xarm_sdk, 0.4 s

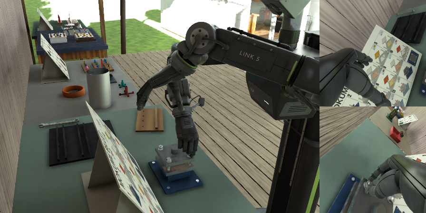R 432 182 101, 0 0 -100, -9 100 0, 3, tips 10 28 105, 15 49 106, 5 38 63, -8 34 56, -18 34 50. L 538 272 312, 0 0 -100, -94 34 0, 81, tips 13 10 103, 18 -89 104, 3 -90 105, -11 -90 102, -24 -88 86. Base. Camera 641 927 619, -13 -90 -42, -99 15 0
right.set_servo_cartesian([432.4, 182.4, 100.9, -179.8, 0.1, -174.8])
right.set_gripper_position(28)
right.move_thumb(9.9, 28.4, 104.6)
right.move_index(14.5, 49.3, 105.7)
right.move_middle(5.5, 38.0, 63.5)
right.move_ring(-8.0, 34.3, 56.4)
right.move_little(-17.7, 33.6, 50.3)
left.set_servo_cartesian([538.4, 272.1, 312.2, -180.0, 0.0, -110.0])
left.set_gripper_position(850)
left.move_thumb(12.6, 10.3, 103.3)
left.move_index(17.7, -89.1, 104.2)
left.move_middle(3.4, -89.5, 105.2)
left.move_ring(-10.5, -90.1, 102.1)
left.move_little(-23.7, -87.9, 85.7)
base.move(0.0, 0.0, 0.0)

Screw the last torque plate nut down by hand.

right.set_servo_cartesian([432.5, 182.3, 100.9, -179.8, 0.2, -174.8])
right.set_gripper_position(93)
right.move_thumb(13.5, 23.9, 104.6)
right.move_index(12.5, 54.2, 105.6)
right.move_middle(5.5, 37.5, 63.0)
right.move_ring(-8.1, 34.3, 55.6)
right.move_little(-17.3, 33.6, 49.5)
left.set_servo_cartesian([538.4, 272.0, 312.3, -180.0, 0.1, -110.0])
base.move(-0.1, 0.1, 0.0)
